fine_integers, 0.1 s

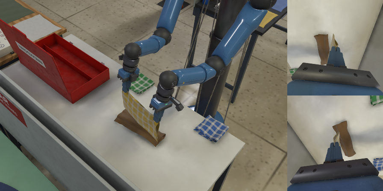R 621 -113 239, 19 -3 -98, -97 14 -19, 2. L 658 125 241, 19 -3 -98, 97 -15 19, 2. Base. Camera 1365 650 1305, -52 -45 -72, -67 74 3
62051,-11276,23892,-19668,22804,-2244,246,65805,12518,24095,22706,19464,1863,245,0,0,0

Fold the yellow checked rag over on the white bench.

59475,-11722,23480,-18876,23019,-2767,0,64265,11879,23660,22791,18638,2281,0,12,-11,-3
